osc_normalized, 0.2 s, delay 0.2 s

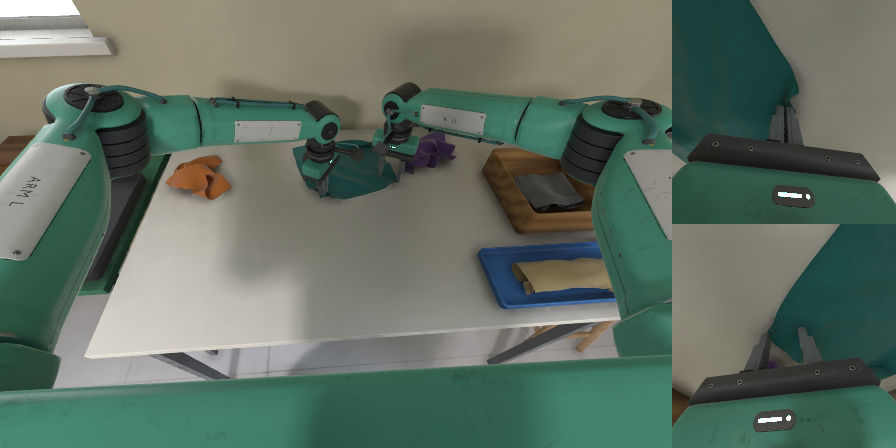R 714 -186 25, -1 -1 -100, 42 91 -2, 42. L 668 5 13, -1 0 -100, -87 49 1, 3. Head -3 53. Camera 129 -4 573, 60 -3 -80, -5 -100 0

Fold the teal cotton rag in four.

[0.000, 0.019, -0.008, 0.000, 0.000, 0.000, 0.24, 0.000, 0.001, 0.000, 0.000, 0.000, 0.000, 0.92, 0.000, 0.000]
